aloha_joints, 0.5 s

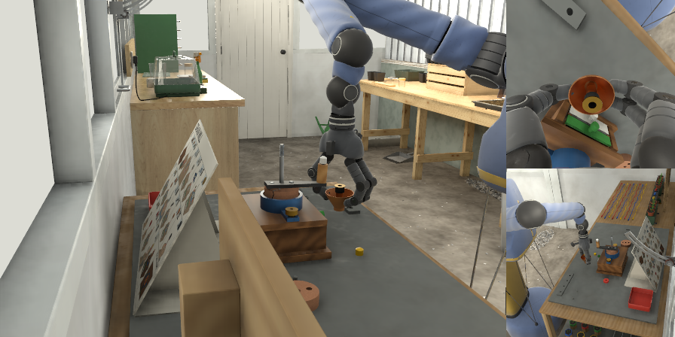R joints 119 32 -121 125 -65 11 63, 616 -130 85, 0 0 -100, -43 90 0, 52, tips 0 -38 162, 15 37 163, -15 37 163. Torso joints 592. Base. Camera 1202 888 487, -33 -91 -27, -94 34 -1
[2.073, 0.562, -2.115, 2.182, -1.128, 0.200, 1.099, 0.34, 0.000, -0.038, 0.162, 0.015, 0.037, 0.163, -0.015, 0.037, 0.163, 0.592, 0.000, 0.000, 0.000]

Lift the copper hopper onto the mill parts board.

[1.994, 0.551, -2.144, 2.172, -1.096, 0.114, 1.111, 0.34, 0.000, -0.038, 0.161, 0.015, 0.036, 0.163, -0.015, 0.037, 0.163, 0.593, 0.000, 0.000, 0.000]
